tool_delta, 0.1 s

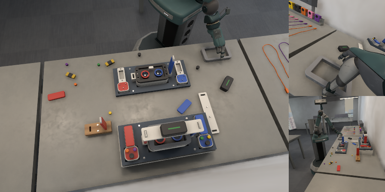R 430 779 614, 33 94 5, 16 -1 -99, 73, tips 15 -13 123, 15 106 123, 6 44 74. Base. Camera 826, 3 92 39, 100 -3 0

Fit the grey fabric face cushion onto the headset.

R501499501500501500501t500500500i500501500 B500500500
